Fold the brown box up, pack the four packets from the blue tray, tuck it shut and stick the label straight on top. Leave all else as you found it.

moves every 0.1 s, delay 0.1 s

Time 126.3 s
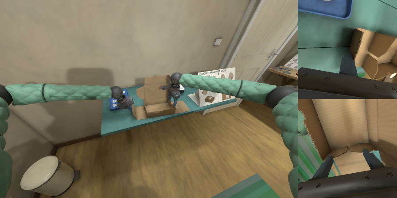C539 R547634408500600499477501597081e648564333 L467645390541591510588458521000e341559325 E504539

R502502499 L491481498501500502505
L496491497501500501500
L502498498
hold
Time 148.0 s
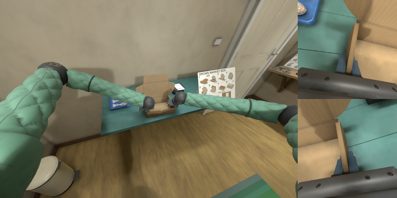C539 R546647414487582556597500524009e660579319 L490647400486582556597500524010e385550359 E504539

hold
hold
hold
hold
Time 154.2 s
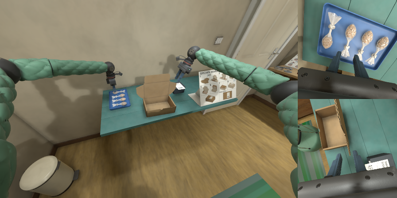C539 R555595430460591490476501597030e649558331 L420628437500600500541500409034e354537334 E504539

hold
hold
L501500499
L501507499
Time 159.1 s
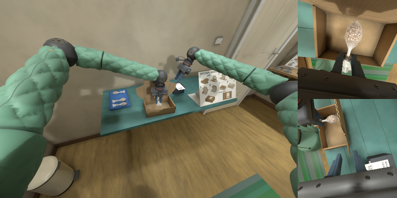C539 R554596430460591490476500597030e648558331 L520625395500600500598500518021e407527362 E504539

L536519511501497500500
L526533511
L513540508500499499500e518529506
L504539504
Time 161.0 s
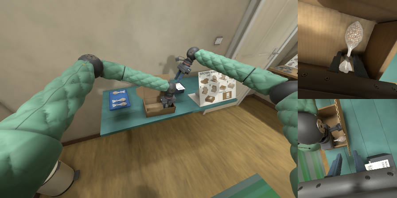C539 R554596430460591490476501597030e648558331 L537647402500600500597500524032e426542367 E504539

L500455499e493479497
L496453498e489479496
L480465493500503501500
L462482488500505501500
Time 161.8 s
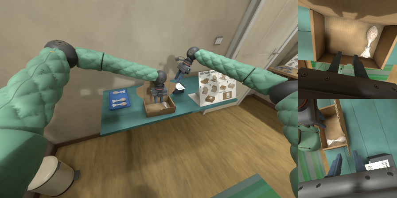C539 R554596430460591490476501597030e648558331 L514627395500600500599500514032e404528361 E504539

L451499485500506501500e454503483
L451498485500506500500e455503481
L450499485499507500500e454505479
L450499487499507501500e454505477
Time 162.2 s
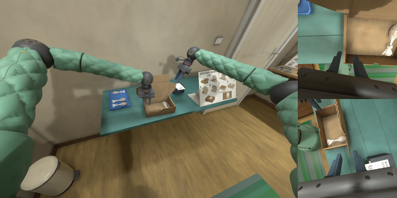C539 R554596430460591490476500597030e649558331 L492626389500600501600500505032e383526353 E504539

L450500492500509501500e457506476
L451500497500513501500e461507476
L457501506500516501500e467507479
L462501513500517500500e475509483
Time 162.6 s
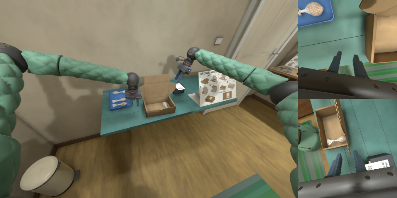C539 R554596430460591490476500597030e649558331 L468626387500600501599500485032e361527339 E504539

L469502518500518500500e484508489
L474502520500518501500e490509494
L476502521500518501500e492511496
L476503521500518500500e493510496
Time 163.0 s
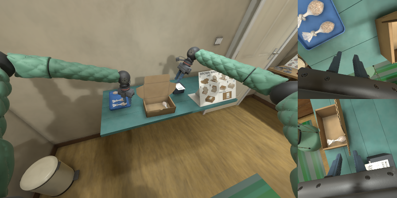C539 R554596430460591490476500597030e649558331 L455627396500600500591500458032e354530333 E504539

L477502521500518500500e495508497
L477501522500518500503e496508498
L478501521500518501500
L477502521501518501500
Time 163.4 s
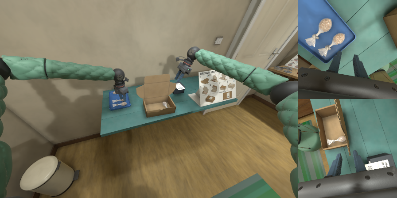C539 R554596430460591490476500597030e649558331 L444628406500600499576500435033e351532331 E504539

L477502522501518500500
L476502522500518500500
L477502521500518500500e502506503
L477502521501518500500
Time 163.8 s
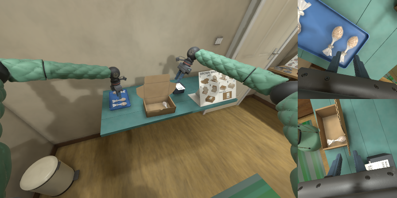C539 R554596430460591490476500597030e649558331 L435629414500600499558499418035e349534330 E504539

L478501521501518500500
L479502519500516501500
L488501511500509501500
L497500503
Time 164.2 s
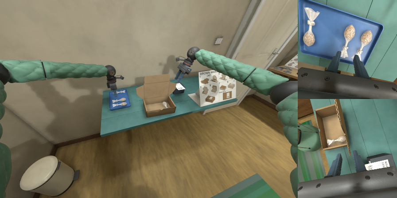C539 R554596430460591490476500597030e649558331 L425629423500600499535500406035e349536329 E504539

L501500499501500500500
hold
hold
R501500499 L500513499
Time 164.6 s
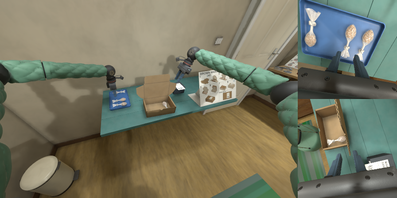C539 R554596430460591490476500597030e649558331 L425629423500600500535500406035e348536329 E504539

L499526498e507514509
L499532498e508516510
L500533498e509516510
L501530498
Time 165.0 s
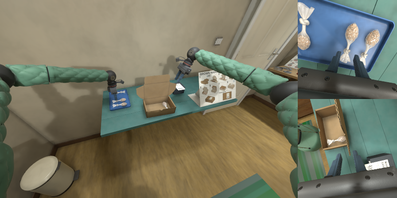C539 R554596430460591490476500597030e649558331 L424643423500600500535500406035e350541331 E504539

L501523499
L500513498
hold
hold
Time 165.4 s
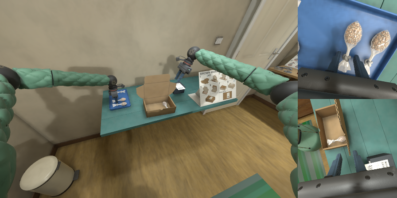C539 R555595430460591490476500597030e649558331 L424649423500600500535500406035e351543332 E504539

L501500499500500500474
hold
hold
hold
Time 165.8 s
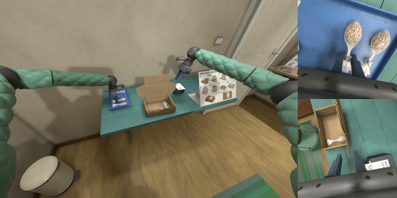C539 R554595430460591490476500597030e649558331 L424649423500600500535500406021e351544332 E504539

hold
L501499499
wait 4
L501483499
L502467498
L507460492500495500500e500487499
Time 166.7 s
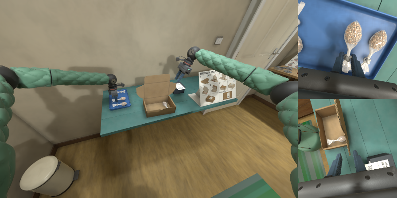C539 R555595430460591490476501597030e649558331 L424644423500600500535500406021e350543331 E504539

L515462486500490500500e502485500
L521472482500486501500e504489502
L524486478500483501500e505497504
L524494478500483500500e506497505
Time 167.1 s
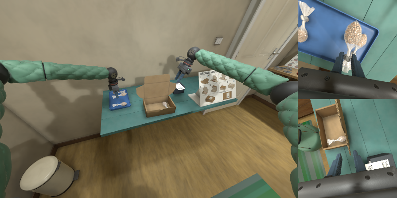C539 R555596430460591490476500597030e649558331 L431631417499600501550501413021e348535330 E504539

L525495477500482499500
L525495477499482500500
L525496477499483500500
L525496477500483500500
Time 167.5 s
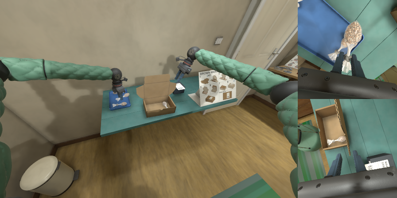C539 R554595430460591490476500597030e649558331 L442628408499600500572501430021e350532330 E504539

L525495476500482500500e508498507
L525495477500482500500e508497507
L526495477500482499500e510497508
L526496476500482500500
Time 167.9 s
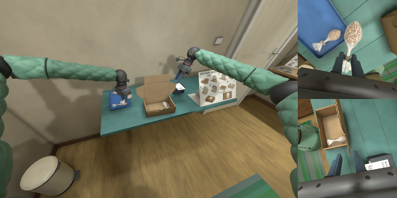C539 R554596430460591490476500597030e649558331 L453627398500600500588501452021e353530332 E504539

L526495477500482500500
L528496478500482500500
L531496480500482500500
L538497484500482500500e525498519
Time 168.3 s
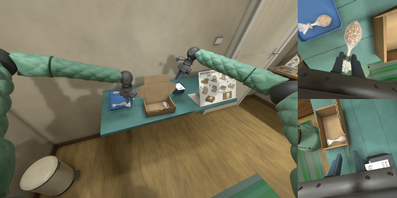C539 R554596430460591490476500597030e649558331 L466624388499600501598501482021e359527337 E504539

L544498489500484499500e534496523
L548499496500486500500
L551500503500489500500
L550502508500492499500e543506525
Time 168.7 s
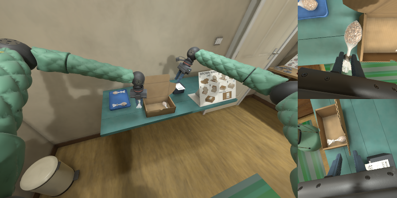C539 R554596430460591490476500597030e649558331 L487624387499600500600501504021e376525348 E504539

L550502510500492499500e546507524
L550501511500492500500e546507522
L550502511501493500500e547508520
L550502511501493499500e545508517
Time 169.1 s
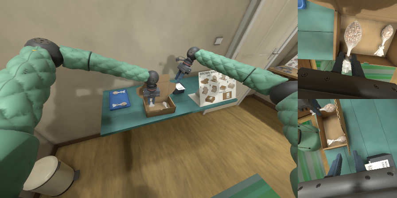C539 R554596430460591490476500597030e649558331 L506625391499600499599501515021e391526356 E504539

L548505511501493499500
L539519511500495500500
L525534511500497500500
L511540508e518529508
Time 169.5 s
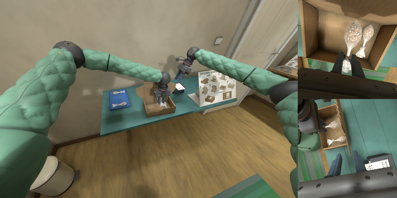C539 R554596430460591490476500597030e648558331 L525633398499600499597501524021e413533364 E504539

L503539504e510524505
L501535501
L501528499501500500511
L500516498
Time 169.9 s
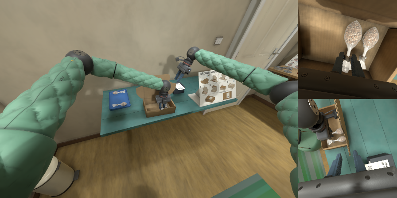C539 R554596430460591490476500597030e648558331 L526647399500600500597500524021e416539366 E504539

L500505499
hold
hold
hold
L501483499
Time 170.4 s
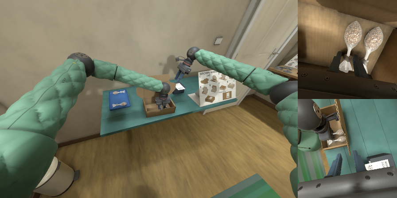C539 R554596430460591490476500597030e648558331 L526650399500600500597500524032e417542366 E504539

L501465499e496486498
L500453498e492478496
L496455497500501500500e489480495
L480466493500504500500e477486493
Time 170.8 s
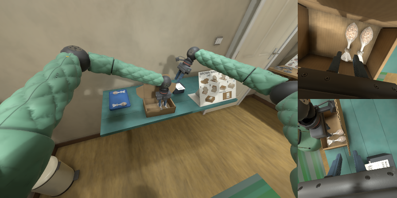C539 R554596430460591490476500597030e648558331 L525634399500600500597500524032e414534365 E504539

L462483489500507501500e463494490
L452493486499508500500e455499487
L451498485499509500500e454501485
L451499485500509501500e453502483
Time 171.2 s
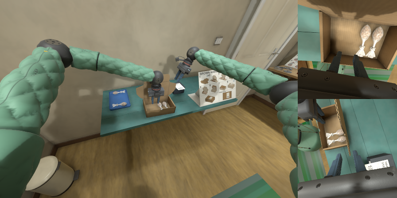C539 R554596430460591490476500597030e648558331 L509626394500600500599500513032e399527359 E504539

L451498484500509501500e453503481
L452498484500509500500e455504479
L452499486500510500500e455505477
L451500490499513501500e456507476
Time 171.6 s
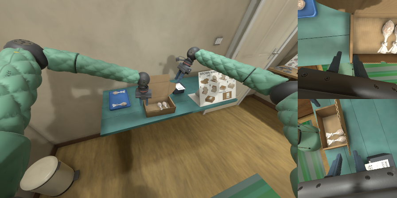C539 R554596430460591490476500597030e649558331 L484626387500600501600500497032e373526347 E504539

L452500496499515501500e460507476
L458501502500517501500e467508479
L467501506500517501500e477508485
L472502510500518500500e482509488
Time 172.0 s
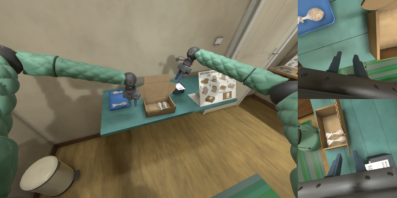C539 R554596430460591490476500597030e649558331 L467626386500600500597500475032e361528339 E504539

L475502512500518500500e485509490
L477502512500518501500e488508492
L478502514500518501500e491507494
L479502514500518500500e493507495
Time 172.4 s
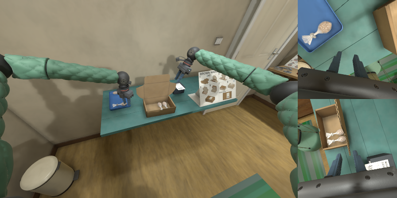C539 R554596430460591490476500597030e649558331 L456627392500600500586500449032e354530333 E504539

L479502514500518500503
L479502514500518501500
L478502514500518501500
L479502514501518500500
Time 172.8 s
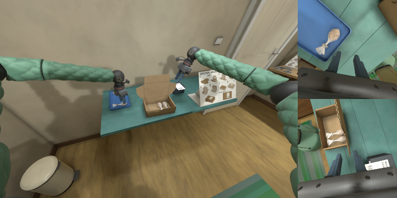C539 R554596430460591490476500597030e649558331 L446628398500600500569500427035e349531330 E504539

L480502514501518500500e495507497
L479502514500518500500e498505499
L479502514500518500500
L479502514500518500500
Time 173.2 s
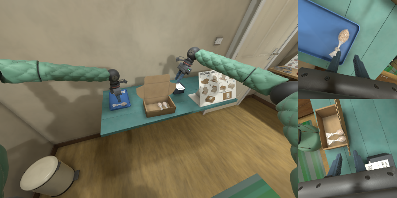C539 R554596430460591490476500597030e649558331 L435629406500600500543500410035e345533326 E504539

L481501513500517501500
L488501508501510501500
L497500501501503500500
hold
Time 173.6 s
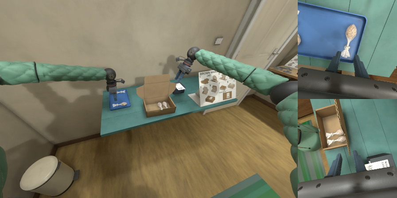C539 R555596430460591490476500597030e649558331 L429629410500600500528500404035e344535325 E504539

hold
hold
hold
L501514499
L500527499e508511510
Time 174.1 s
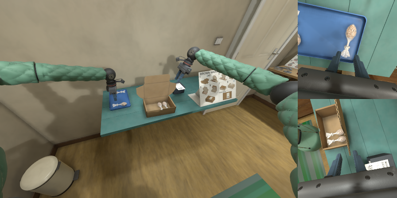C539 R554596430460591490476500597030e649558331 L429630410500600500528500404035e344536325 E504539

L499533499
L500533499
L501531498
L501524499
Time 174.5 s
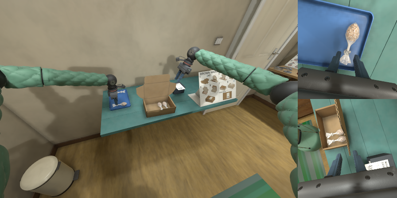C539 R554596430460591490476500597030e649558331 L429643409500600500528500404035e346540327 E504539

L501513499
L501504499
hold
L501499499500500500474
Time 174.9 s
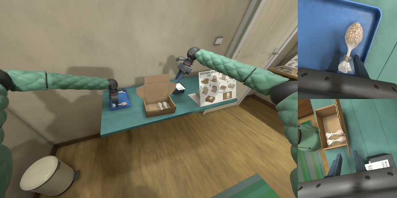C539 R555596430460591490476500597030e649558331 L429650409500600500528500404035e346543328 E504539

L501499499
hold
hold
hold
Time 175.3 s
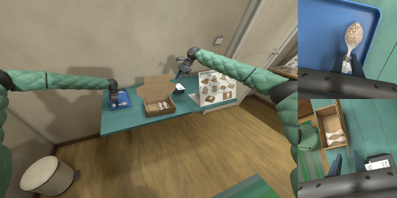C539 R554596430460591490476500597030e649558331 L429650410500600500528500404021e346543328 E504539

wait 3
L501484499e503493502
L502467498500499500500
L507459494500495500500
L513463489499490500500
